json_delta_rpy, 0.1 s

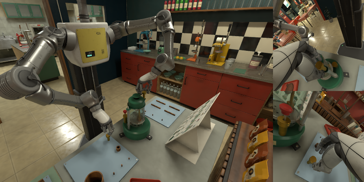R 449 -190 95, 0 0 -100, 100 1 0, 38, tips 14 23 134, 26 78 136, 7 77 135, -10 43 71. L 522 79 283, 0 1 -100, 61 79 0, 32, tips 15 -26 134, 26 -74 136, 7 -75 135, -11 -43 71. Base. Camera 980 -506 700, -59 65 -48, 74 67 0

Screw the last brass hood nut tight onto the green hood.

{"right": {"grip": 0.37, "thumb": {"thumb_x": 0.2, "thumb_y": 1.0, "thumb_z": -0.1}, "index": {"index_x": 0.0, "index_y": 0.9, "index_z": -0.7}}, "left": {"position": {"x": 0.2, "y": 0.1, "z": 0.3}, "rotation": {"roll": -0.1, "pitch": -0.4, "yaw": 11.3}}}
